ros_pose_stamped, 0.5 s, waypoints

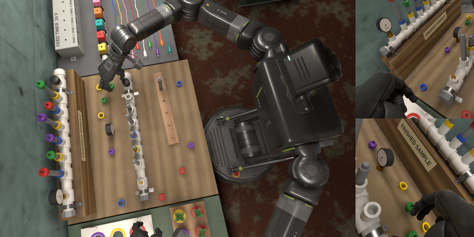R 635 -263 80, 0 0 -100, 86 50 0, 50, tips 11 17 123, 23 82 125, 7 82 125, -10 40 66, -22 39 60. L 575 302 163, -12 -21 -97, -87 50 0, 26, tips 15 -19 124, 15 -76 125, 6 -44 74, -10 -41 66, -21 -40 59. Base. Camera 464 193 991, -6 -27 -96, -98 19 0
right_pose: {position: {x: 0.6350, y: -0.2628, z: 0.0796}, orientation: {x: -0.499, y: -0.867, z: 0.000, w: 0.000}}
right_gripper: {position: 0.0500}
right_thumb: {thumb_x: 0.0112, thumb_y: 0.0171, thumb_z: 0.1232}
right_index: {index_x: 0.0233, index_y: 0.0820, index_z: 0.1250}
right_middle: {middle_x: 0.0065, middle_y: 0.0822, middle_z: 0.1250}
right_ring: {ring_x: -0.0101, ring_y: 0.0405, ring_z: 0.0658}
right_little: {little_x: -0.0216, little_y: 0.0391, little_z: 0.0598}
left_pose: {position: {x: 0.5754, y: 0.3023, z: 0.1632}, orientation: {x: 0.497, y: -0.859, z: 0.062, w: 0.107}}
left_gripper: {position: 0.0261}
left_thumb: {thumb_x: 0.0150, thumb_y: -0.0185, thumb_z: 0.1242}
left_index: {index_x: 0.0151, index_y: -0.0756, index_z: 0.1253}
left_middle: {middle_x: 0.0060, middle_y: -0.0436, middle_z: 0.0742}
left_ring: {ring_x: -0.0097, ring_y: -0.0405, ring_z: 0.0656}
left_little: {little_x: -0.0214, little_y: -0.0395, little_z: 0.0592}
base: {forward: 0.0000, left: 0.0000, turn_left: 0.000}

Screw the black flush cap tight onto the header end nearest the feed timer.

right_pose: {position: {x: 0.5959, y: -0.2646, z: 0.0776}, orientation: {x: -0.498, y: -0.867, z: 0.000, w: 0.000}}
right_gripper: {position: 0.0461}
right_thumb: {thumb_x: 0.0155, thumb_y: 0.0183, thumb_z: 0.1241}
right_index: {index_x: 0.0233, index_y: 0.0784, index_z: 0.1251}
right_middle: {middle_x: 0.0065, middle_y: 0.0787, middle_z: 0.1250}
right_ring: {ring_x: -0.0101, ring_y: 0.0406, ring_z: 0.0659}
right_little: {little_x: -0.0213, little_y: 0.0393, little_z: 0.0598}
left_pose: {position: {x: 0.5749, y: 0.3026, z: 0.1634}, orientation: {x: 0.497, y: -0.859, z: 0.063, w: 0.107}}
left_gripper: {position: 0.0260}
left_thumb: {thumb_x: 0.0152, thumb_y: -0.0188, thumb_z: 0.1243}
left_index: {index_x: 0.0151, index_y: -0.0755, index_z: 0.1253}
left_middle: {middle_x: 0.0057, middle_y: -0.0439, middle_z: 0.0741}
left_ring: {ring_x: -0.0097, ring_y: -0.0405, ring_z: 0.0657}
left_little: {little_x: -0.0212, little_y: -0.0395, little_z: 0.0587}
